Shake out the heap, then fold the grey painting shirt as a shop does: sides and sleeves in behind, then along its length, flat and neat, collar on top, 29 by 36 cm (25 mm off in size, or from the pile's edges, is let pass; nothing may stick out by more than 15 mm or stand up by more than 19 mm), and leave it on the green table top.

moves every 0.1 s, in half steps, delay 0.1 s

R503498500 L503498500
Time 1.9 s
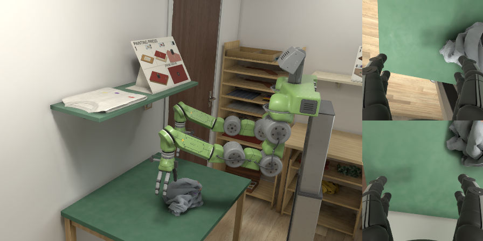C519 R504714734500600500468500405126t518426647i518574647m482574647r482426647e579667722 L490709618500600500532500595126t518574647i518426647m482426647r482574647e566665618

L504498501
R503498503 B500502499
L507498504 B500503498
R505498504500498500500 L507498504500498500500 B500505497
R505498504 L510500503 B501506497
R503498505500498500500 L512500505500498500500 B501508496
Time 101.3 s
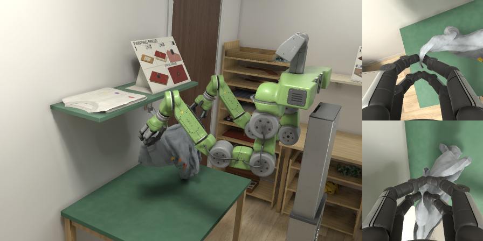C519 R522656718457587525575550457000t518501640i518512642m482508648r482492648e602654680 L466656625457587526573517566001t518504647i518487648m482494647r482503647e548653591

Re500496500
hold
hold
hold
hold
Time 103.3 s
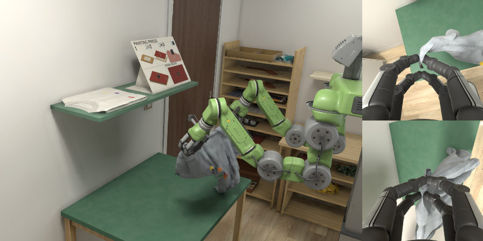C519 R566655692456586525575550458000t518501640i518512642m482508648r482492648e645653655 L510655599456586525572517567001t518504647i518487648m482494647r482503647e592652566

hold
hold
hold
hold
hold
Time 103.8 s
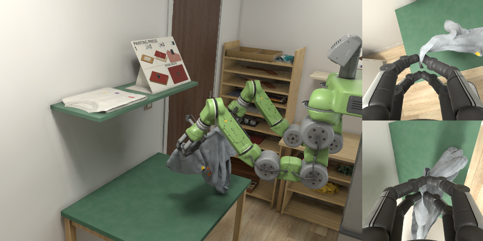C519 R565656693456587525575550458000t518501640i518512642m482508648r482492648e646653655 L509655599457586525573517567001t518504647i518487648m482494647r482503647e592652566

L500502497
hold
hold
L503498500500500500500
hold
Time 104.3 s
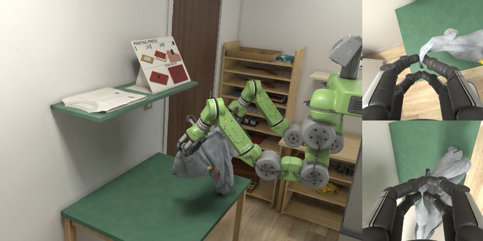C519 R565656693457587525576550458000t518501640i518512642m482508648r482492648e645653655 L509656600457587525573517567001t518504647i518487648m482494647r482503647e592652566

L505494497503498503500
R505498497 L504492498506496508500
R501500496502500501500 L502484501509494510500
R498500496 L501472506509494510500
R498502496 L502460510509494510500
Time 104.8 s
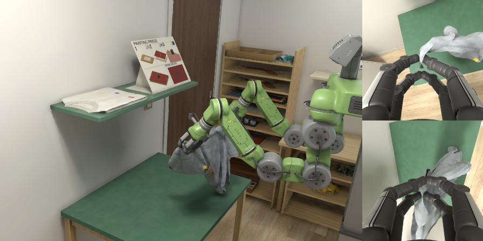C519 R565656693456586525575551458000t518501640i518512642m482508648r482492648e645653654 L509652601451582529570517569001t518504647i518487648m482494647r482503647e593653566

R498502493500500503500 L504448514511496512500
R498504490 L504440517512496510500
R496504489 L506432518512494510500
R495504488 L505426519511494512500
R495504488 L505420522511496512500e482474516
